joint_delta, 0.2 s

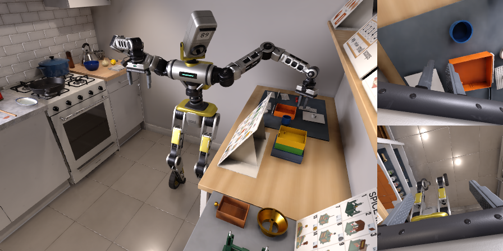R joints 137 44 -106 107 -54 97 -119, 362 -173 1186, 0 0 -100, 0 -100 0, 110. L joints 56 146 -98 78 -55 72 -106, -97 676 1024, 0 0 -100, -50 -87 0, 24. Torso joints 429. Base. Camera 1284 534 1632, -77 -35 -53, -41 91 0

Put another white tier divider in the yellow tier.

R497498499495499500497500 L497498502502499499504500 B489500501
